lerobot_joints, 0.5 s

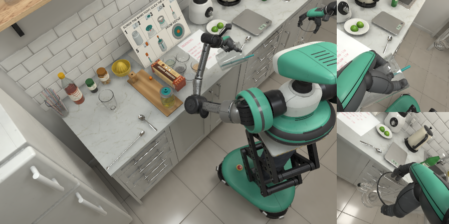R joints 67 91 -40 119 98 -71 5, 431 -328 1132, 1 0 -100, 91 42 1, 73, tips 15 4 124, 23 93 126, 6 92 125, -10 43 56, -22 42 50. L joints 55 38 -24 109 88 -93 49, 439 82 1128, -46 -56 -69, -88 38 28, 0, tips 33 -30 125, 22 -32 78, 6 -34 77, -9 -31 73, -21 -33 73. Torso joints 282. Base. Camera -453 612 2229, 52 -5 -85, -30 -95 -12
{"right_j1.pos": 66.6, "right_j2.pos": 91.3, "right_j3.pos": -40.2, "right_j4.pos": 118.7, "right_j5.pos": 98.3, "right_j6.pos": -71.1, "right_j7.pos": 4.6, "right_grip.pos": 76, "right_thumb_x.pos": 14.6, "right_thumb_y.pos": 4.4, "right_thumb_z.pos": 124.1, "right_index_x.pos": 23.3, "right_index_y.pos": 93.5, "right_index_z.pos": 126.0, "right_middle_x.pos": 6.2, "right_middle_y.pos": 92.0, "right_middle_z.pos": 125.4, "right_ring_x.pos": -10.0, "right_ring_y.pos": 43.2, "right_ring_z.pos": 55.7, "right_little_x.pos": -22.0, "right_little_y.pos": 42.0, "right_little_z.pos": 50.4, "left_j1.pos": 54.9, "left_j2.pos": 38.3, "left_j3.pos": -24.2, "left_j4.pos": 108.7, "left_j5.pos": 88.4, "left_j6.pos": -92.8, "left_j7.pos": 49.4, "left_grip.pos": 0, "left_thumb_x.pos": 33.1, "left_thumb_y.pos": -29.6, "left_thumb_z.pos": 125.3, "left_index_x.pos": 22.4, "left_index_y.pos": -32.0, "left_index_z.pos": 77.6, "left_middle_x.pos": 5.5, "left_middle_y.pos": -34.1, "left_middle_z.pos": 76.9, "left_ring_x.pos": -9.0, "left_ring_y.pos": -30.6, "left_ring_z.pos": 73.0, "left_little_x.pos": -20.6, "left_little_y.pos": -33.2, "left_little_z.pos": 72.8, "t1.pos": 282.5, "forward.pos": 0.0, "left.pos": 0.0, "turn_left.pos": 0.0}

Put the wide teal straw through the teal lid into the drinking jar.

{"right_j1.pos": 66.7, "right_j2.pos": 91.3, "right_j3.pos": -40.1, "right_j4.pos": 118.7, "right_j5.pos": 98.4, "right_j6.pos": -71.2, "right_j7.pos": 4.7, "right_grip.pos": 61, "right_thumb_x.pos": 17.5, "right_thumb_y.pos": 39.4, "right_thumb_z.pos": 119.1, "right_index_x.pos": 22.0, "right_index_y.pos": 76.4, "right_index_z.pos": 127.0, "right_middle_x.pos": 6.3, "right_middle_y.pos": 75.9, "right_middle_z.pos": 123.4, "right_ring_x.pos": -10.1, "right_ring_y.pos": 43.4, "right_ring_z.pos": 55.5, "right_little_x.pos": -21.4, "right_little_y.pos": 41.6, "right_little_z.pos": 50.6, "left_j1.pos": 54.9, "left_j2.pos": 38.4, "left_j3.pos": -24.1, "left_j4.pos": 108.8, "left_j5.pos": 88.5, "left_j6.pos": -92.8, "left_j7.pos": 49.5, "left_grip.pos": 0, "left_thumb_x.pos": 32.4, "left_thumb_y.pos": -37.4, "left_thumb_z.pos": 124.9, "left_index_x.pos": 17.8, "left_index_y.pos": -27.5, "left_index_z.pos": 71.6, "left_middle_x.pos": 5.5, "left_middle_y.pos": -35.1, "left_middle_z.pos": 75.3, "left_ring_x.pos": -9.0, "left_ring_y.pos": -30.9, "left_ring_z.pos": 73.4, "left_little_x.pos": -21.3, "left_little_y.pos": -36.5, "left_little_z.pos": 73.9, "t1.pos": 282.6, "forward.pos": 13.5, "left.pos": 12.5, "turn_left.pos": 0.0}
